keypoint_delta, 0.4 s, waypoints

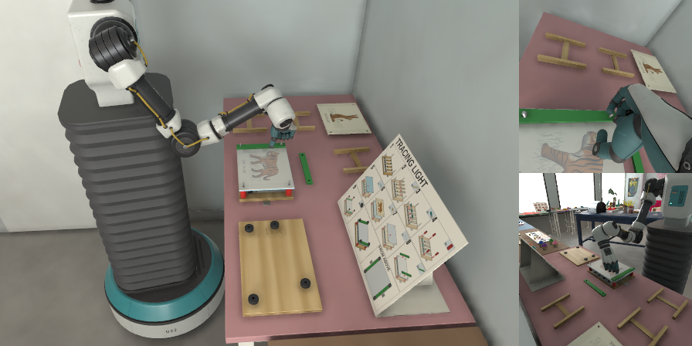R 60 821 1205, -19 98 7, 38 1 92, 18, tips 17 24 107, 17 70 108, 6 44 74, -10 40 66, -21 39 59. Base. Camera 906, 0 62 78, 100 -1 0

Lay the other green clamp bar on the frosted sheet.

R534511479515503516536502490t500500500i500500500m500500500r500500499l500500500 B500500500
